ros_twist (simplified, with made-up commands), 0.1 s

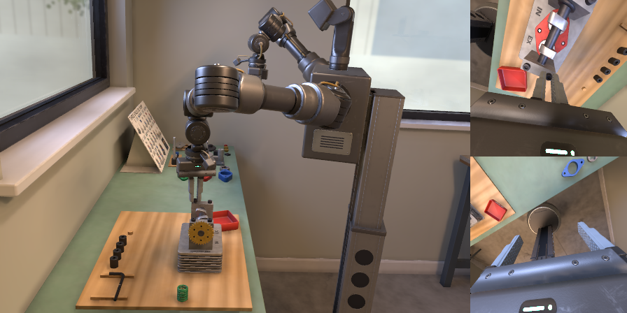R 352 -160 1272, 0 0 -100, 0 -100 0, 110. L 429 336 1037, 0 0 -100, 88 47 0, 12. Base. Camera 92 1431 1533, 19 -93 -30, -97 -22 6

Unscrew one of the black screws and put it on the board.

right_twist: {linear: {x: 0.000, y: 0.000, z: 0.000}, angular: {x: 0.00, y: 0.00, z: 0.00}}
right_gripper: {position: 0.110}
left_twist: {linear: {x: 0.004, y: 0.000, z: 0.002}, angular: {x: -0.01, y: -0.01, z: 2.27}}
left_gripper: {position: 0.000}
cmd_vel: {linear: {x: 0.000, y: 0.000}, angular: {z: 0.00}}
